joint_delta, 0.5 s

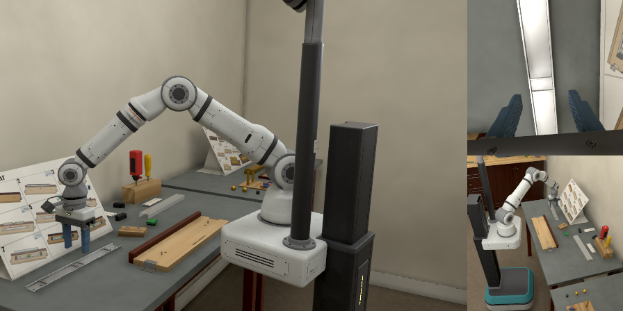R joints -47 51 83 0 47 127, 488 455 64, 0 -1 -100, 98 18 -1, 58. Torso joints 581. Base. Camera -566 1136 587, 58 -79 -20, -80 -59 3

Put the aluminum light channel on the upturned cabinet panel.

R501505499506493495500
